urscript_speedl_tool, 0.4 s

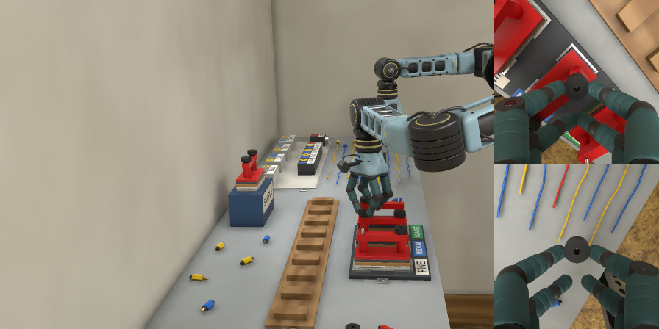R 403 463 2075, 0 100 0, 98 0 21, 22, tips 19 -19 131, 19 20 131, -19 13 129, -19 -13 130. L 251 493 1524, 0 100 0, -58 0 82, 20, tips 19 18 130, 19 -19 131, -19 -6 127, -19 6 127. Base. Camera 596, -2 24 97, 100 6 0

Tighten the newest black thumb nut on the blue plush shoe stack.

speedl(in_tool([0.000, 0.000, 0.000, 0.00, 0.00, 0.00]), a=5) # right
rq_move(241) # right
set_thumb([0.000, 0.000, 0.000]) # right
set_index([0.000, 0.000, 0.000]) # right
set_middle([0.000, 0.000, 0.000]) # right
set_ring([0.000, 0.000, 0.000]) # right
speedl(in_tool([0.018, -0.037, 0.000, 0.00, -0.01, 2.22]), a=5) # left
rq_move(242) # left
set_thumb([0.000, 0.007, 0.003]) # left
set_index([0.000, -0.012, 0.005]) # left
set_middle([0.000, -0.013, 0.005]) # left
set_ring([0.000, 0.013, 0.005]) # left
set_base([0.000, 0.000, 0.000])
